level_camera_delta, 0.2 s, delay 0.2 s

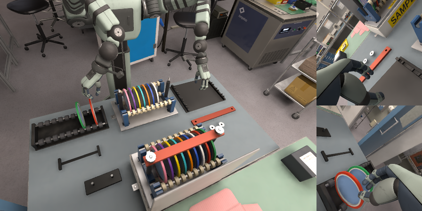R -229 550 486, -3 100 0, -78 -2 -63, 12, tips 12 27 105, 20 52 105, 5 52 105, -8 34 55. L 277 617 662, 0 100 0, -42 0 91, 41, tips 12 -13 104, 20 -66 105, 5 -66 105, -8 -34 55. Base. Camera 734, 7 77 63, 100 -9 0

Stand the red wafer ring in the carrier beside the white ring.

R476522488498531500501t500499500i500500500m500500500r500500500 L500500500500500500501t500500500i500500500m500501500r500500500 B500500500
